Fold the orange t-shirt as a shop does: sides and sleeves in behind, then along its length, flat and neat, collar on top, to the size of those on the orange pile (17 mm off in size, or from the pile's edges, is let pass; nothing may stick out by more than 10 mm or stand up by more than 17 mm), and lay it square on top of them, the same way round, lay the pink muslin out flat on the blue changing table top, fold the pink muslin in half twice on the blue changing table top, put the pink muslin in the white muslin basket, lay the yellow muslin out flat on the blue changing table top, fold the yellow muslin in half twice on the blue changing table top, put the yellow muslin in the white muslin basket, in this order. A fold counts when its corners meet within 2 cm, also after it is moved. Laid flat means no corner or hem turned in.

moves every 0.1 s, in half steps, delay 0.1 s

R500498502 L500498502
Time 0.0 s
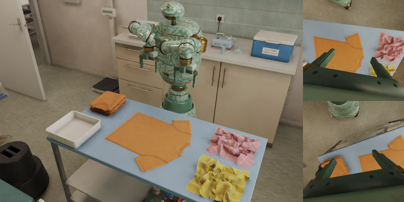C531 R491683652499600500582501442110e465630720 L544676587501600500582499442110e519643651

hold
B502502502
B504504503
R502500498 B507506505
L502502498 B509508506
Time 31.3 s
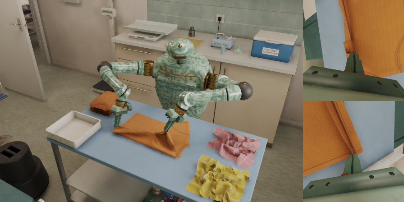C531 R442738571478591465450459424002e417678651 L516722541450586494572546552004e615665548

R512504518494500504500 L520524528492522498500
R512506518496500504500 L516526526492520498500
R510508516496500504500 L514528522490522500500
R508508514496500504500 L514528520490522500500
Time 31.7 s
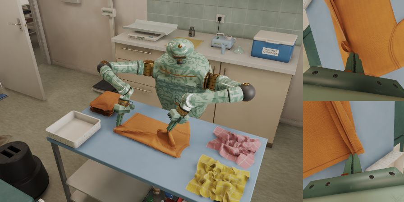C531 R445739574475589462452454425002e416678653 L520727547450587496580548537004e619667548

R508508514496500502500 L512530518492522500500
R508508512496500502500 L510530516492522498500
R506506508 L508532512490522498500e500504498
R504506508498500502500 L506532510490522500500
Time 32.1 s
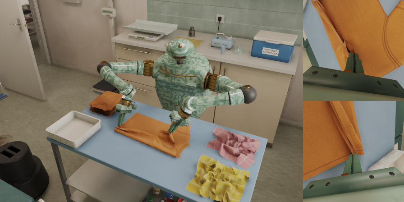C531 R447741577473587459453451427002e415680655 L523734551450587498585549518004e620670548

L504532508490520500500
R502502504 L504530504490520500500
L502520502
L502506502498504500500
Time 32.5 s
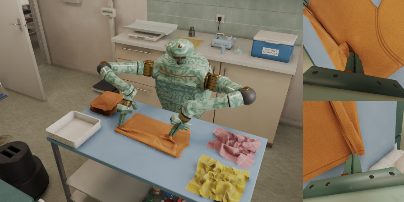C531 R447742578473587458453450427002e415680655 L523741552450586500586550501004e620673547

hold
hold
L500500500
hold
hold
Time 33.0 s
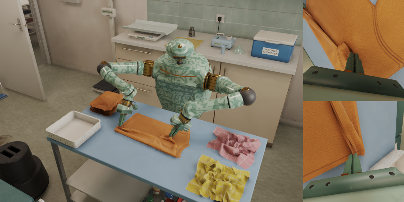C531 R447742578473587458453450427002e415680655 L523742552450586500586550501004e620673547

R500496500 L500492500
R500494498 L500484498
R498492498 L498480496
R498490498 L498480494
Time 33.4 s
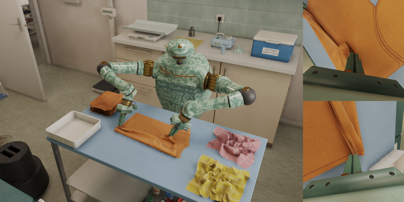C531 R447741578473587458453450427002e415680655 L523740551450586500586550501004e620672548

R496490496 L496478492
R496490496 L494478492
R496492494 L494480490
R496492494 L494482488
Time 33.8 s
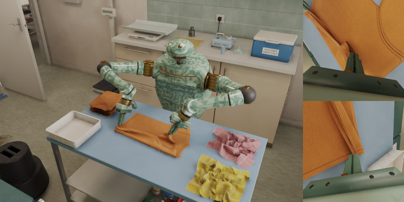C531 R446740577473587458453450427002e415679655 L522736550450586500586550501004e620670548

R496492492 L492484482
R494494492 L488486480
R492496492 L488488478
R492496490 L488492478
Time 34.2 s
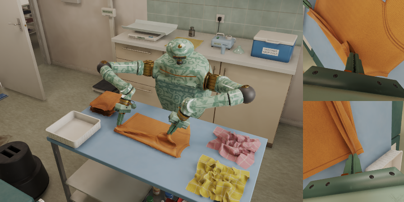C531 R445739575473587458453450427002e416679654 L520732546450587500587550501004e619670548

R494496492 L494502488
R496498496 L500512498
R500504502 L506520504
R500508504 L508526508e502502500
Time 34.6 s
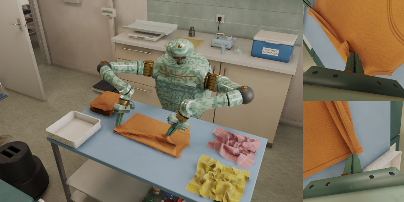C531 R444739574473587458453450427002e416679654 L519734544450587500587550501004e617671547

R502510506 L508526508e502502500
R502510506 L504520508
R502510506 L504520506
R502506504 L504518506
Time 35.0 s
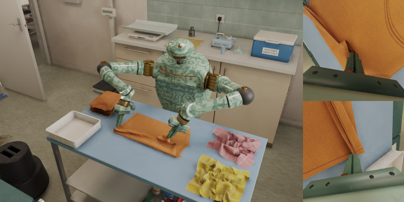C531 R444741574473587458453450427002e416680654 L520740545450586500586550501004e617672547

R502504504 L504514506
R502504504 L504510506
R502502502 L502506504
hold
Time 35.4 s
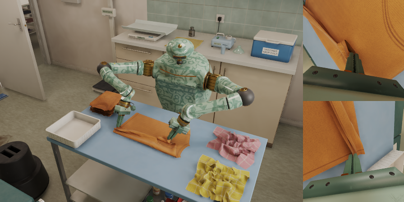C531 R444742575473587458453450427002e415680654 L521742546450586500586550501004e618673547

hold
hold
R500496500 L500490498
R498494500 L498478496
R498494498 L496470496
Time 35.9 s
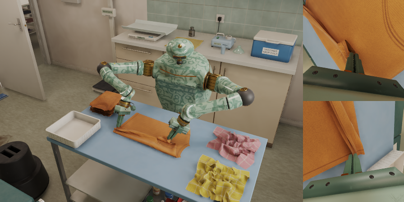C531 R444742575473587458453450427002e415680654 L521741546450586500586550501004e618673547

R498494498 L496468494
R498492496 L494468492
R498492496 L492464490
R496492496 L492462488
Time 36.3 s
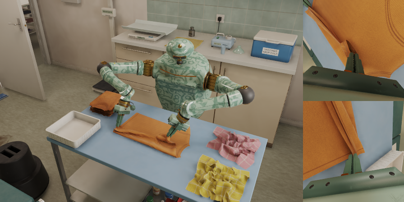C531 R444740574473587458453450427002e416680654 L519733543450587500587550501004e617669547

R496492496 L490462486
R496492494 L488462482
R496494494 L486462480
R496494494 L482462476
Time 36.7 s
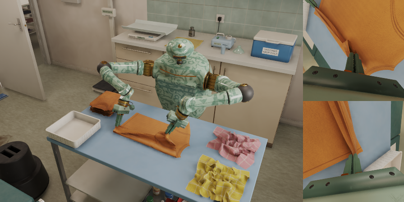C531 R443739573473587458453450427002e416679654 L517726540450587500587550501004e616668548

R494494492 L480462470
R494494492 L478466466
R496494492 L478474466
R496494492 L476482464
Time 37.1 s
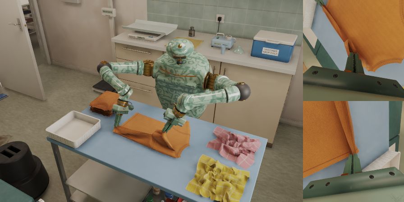C531 R442738571473587458453450427002e416679653 L513719533450587500587550501004e612665547

R494494492 L474486460e466496494
R494494492 L472488458e464496496
R494496492 L472490458498500502500e464500496
R494498492 L474498458
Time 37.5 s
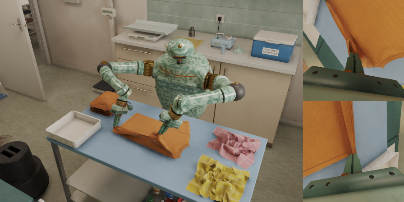C531 R440737569473587458453450427002e416678652 L507717525450587500587550501004e605665546

R494498490 L476504460
R494498490 L476512462
R494500492 L476520466
R496502494 L484526474
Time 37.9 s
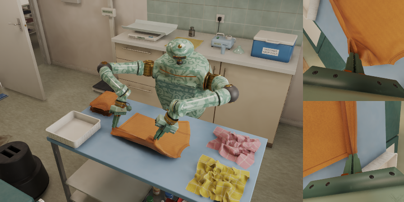C531 R439737567473587458453450427002e417679651 L502719516450586500586550501004e597667545

R498500496 L490526484
R498500498 L496524494
R500502502 L502524502
R500504504 L506524508
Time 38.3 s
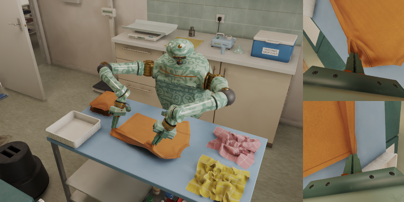C531 R438738566473587458453450427002e417679651 L499724513450586500586550501004e593671544

R502504504 L506522510
L504514506
hold
hold
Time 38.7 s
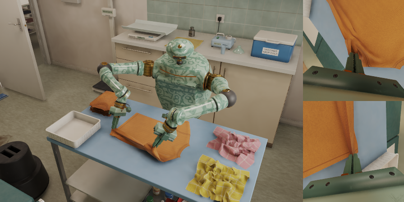C531 R439739566473587458453450427002e417680651 L500728514449586499586551501004e594673543

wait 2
R502498502 L506498510
R504498506 L512498518
R506498508 L516500522500502500500
R506498508 L518500526
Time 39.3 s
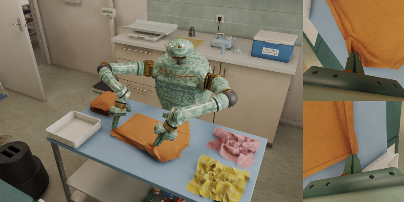C531 R439739567473587458453450427002e417680651 L501728516449586499586551501004e596672543

R506500508 L518502530
R506500510 L520502532502500498500
R506500510 L522504534
R506500510 L524508536
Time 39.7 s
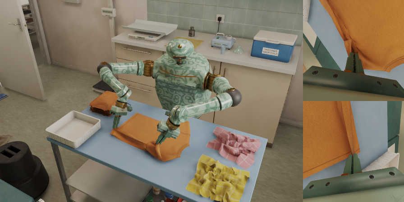C531 R440739568473587458453450427002e416680652 L505729522450586500586550500004e601671544

R506502512 L524510536e528490506
R508502512 L524512538500500500500
R508502512 L524512538
R506504512 L524516536
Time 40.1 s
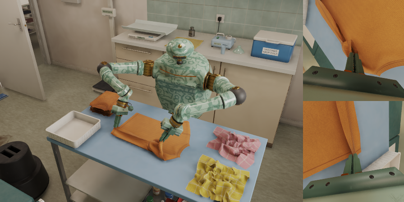C531 R441739570472587458453450427002e416679653 L510731529450587500587550501004e607670545

R506504510 L522518534
R506504510 L522520534
R506504510 L522520530
R506504510 L518518528
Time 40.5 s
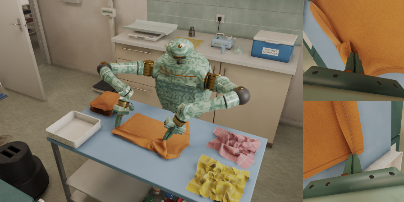C531 R443740572473587458453450427002e416680653 L515735537450587500587550501004e612671546

R506504508 L516518526
R504504506 L514518522
R504504506 L514516518
R504502506 L510514516
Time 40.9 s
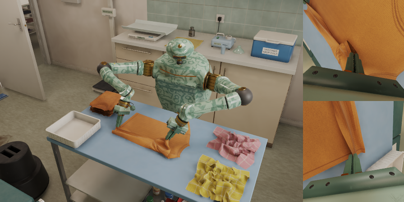C531 R444741574473587458453450427002e415680654 L519740542450586500586550501004e616672546

R502502504 L506508510
R500500502
hold
hold
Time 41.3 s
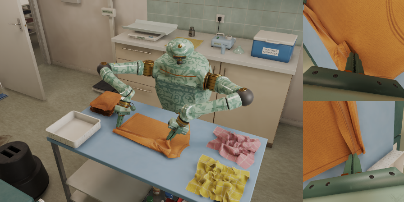C531 R444742575473587458453450427002e415681654 L520741544450586500586550501004e617673546

hold
L498498506
L496496510
L494496512498500500500
L492496514
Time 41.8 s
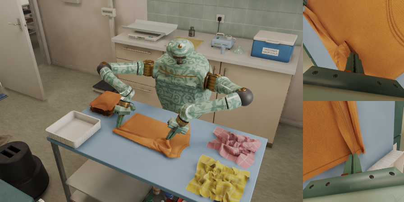C531 R444742575473587458453450427002e415681654 L519741545450587500587550500004e616672546

L492500516
L494502516
L496504516
L496504512
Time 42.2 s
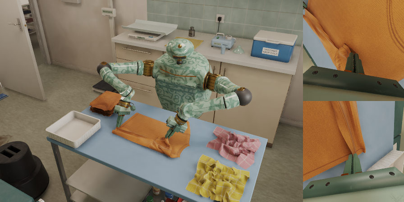C531 R444742575473587458453450427002e415681654 L517741549450587500587550500004e614672546

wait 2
L500500502
hold
L500498500
R500498500 L500490496
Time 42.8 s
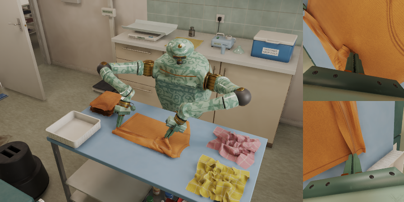C531 R444742575473587458453450427002e415681654 L517742549450586500586550500004e613672546

R500496500 L498482494
L496478492
R500494502 L494474488
R500494502 L494472486
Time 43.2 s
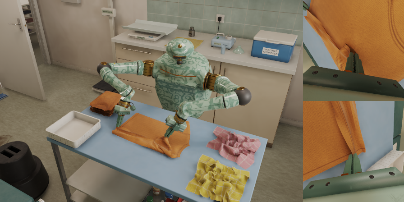C531 R444741575473587458453450427002e415680654 L516738548450586500586550500004e613670546

R502494500 L492472484
R502494500 L490470482
R500492500498500500500 L490468480e494486502
R500492502e500492504 L488466476500500502500e492484504
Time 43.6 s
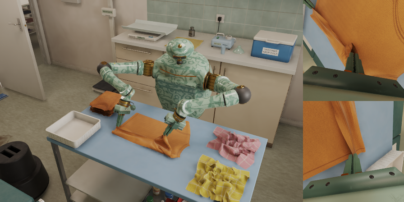C531 R444740575472587458453450427002e415680654 L514732544450587500587550500004e612668546

R500492502 L486464472
R502492502 L484460468
R502496502 L482462464
R502498502 L482468468
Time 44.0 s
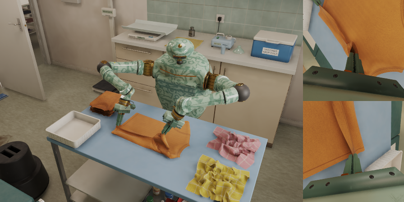C531 R444739575473586458453450428002e416679655 L512726538449586500586551500004e610666547

R502500504 L488478480
R504500506 L500494498
R504502506 L510512514
R504504506 L518528526
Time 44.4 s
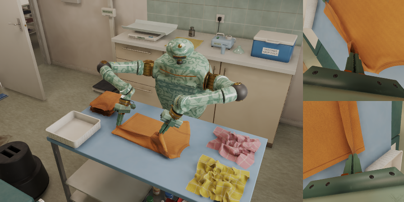C531 R445739575473586458453450428002e415679655 L509721534449586500586551501004e608665547

R502504506 L522536532
R502504504 L520536530
R502504504 L518534526
R502504504 L514532524
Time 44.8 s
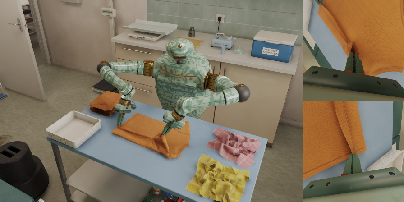C531 R445740576473586458453450428002e415679655 L513728540449586500586551500004e612667547

R502504504 L512530522
R502502504 L512530520
R502502504 L510528518
R502502504 L510526516
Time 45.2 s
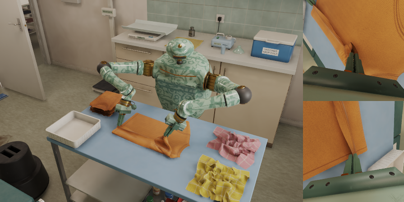C531 R445741577473586458453450428002e415680655 L516735544449586500586551500004e614670546

R502502502 L508524514
R502502502 L508522510e498500500
L506518508e500498500
L504508506e498502500
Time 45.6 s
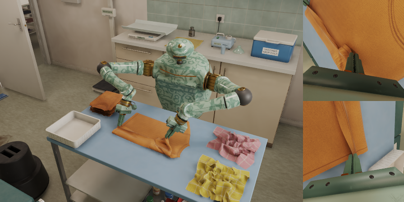C531 R446742577473586458453450428002e415680655 L517741547449586500586551500004e614671546

hold
hold
R500500502
hold
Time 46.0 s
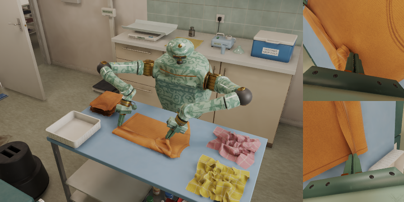C531 R446742577473586458453450428002e415680655 L518742547449586500586551500004e614672546

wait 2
R502498504 L502500502
R506500508
R508500510 L504500502500498498500
R508500512 L506500504
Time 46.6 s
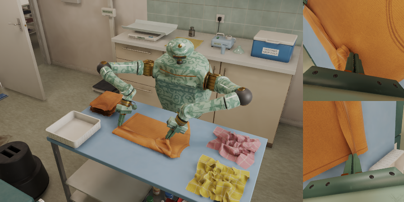C531 R446742578473586458453450428002e415680656 L518742548449586500586551500004e615672546

R508498512 L506500504
R508498512502500500500
R506500510 L504500502
R506500510 L504500504
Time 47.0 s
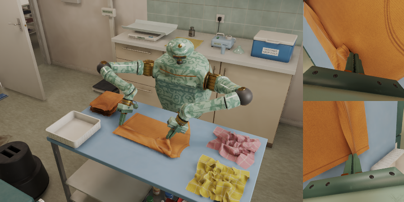C531 R448742580473586458453450427002e415680656 L519742548450587499587550501004e615672546

hold
hold
hold
hold
hold
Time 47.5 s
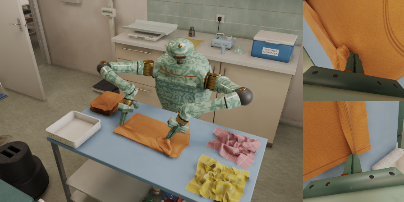C531 R448742581473587458453450427002e415680656 L519742548450587499587550501004e616672546

R500496500500500500508 L500496500500500500507
R500494500500500500518 L500494500500500500517
R500494502 L502492502
R502494502500500500510 L502492502500500500510
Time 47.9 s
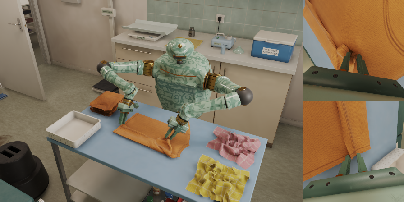C531 R448742581473587459453450427020e415679656 L519742548450587500587550501021e616671546

R502492502 L500492502
R500492500 L500494500
R502490504 L504490500
R504484506 L508486500
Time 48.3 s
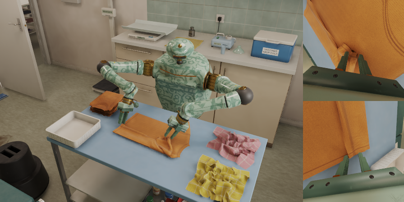C531 R449740582473587459453450427030e415679657 L520740548450587500587550501031e616671547

R508476512 L514478502
R510472516 L516470502
R510468516 L518468502
R510468514 L518470502
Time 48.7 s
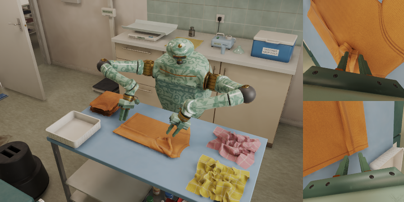C531 R450735584473587458453450427030e415677658 L522735548450587499587550501031e619669548

R508476512 L516474500
R506482508 L510482500
R504490506 L504490500
hold
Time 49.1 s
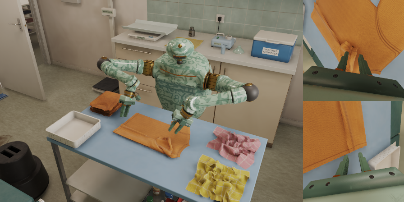C531 R451731586473587459453450427030e415674659 L525731548450587500587550501031e623668550

hold
hold
L498500500502496498500
L496500500504490496500
L496500500504484494500
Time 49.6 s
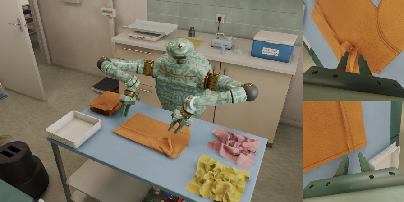C531 R452731586473587459453450427030e415674660 L525731548451587499587549504031e623668550

L496500500506482494500
L494500500506482494500
L492500498506482494500
L492500498508478492500
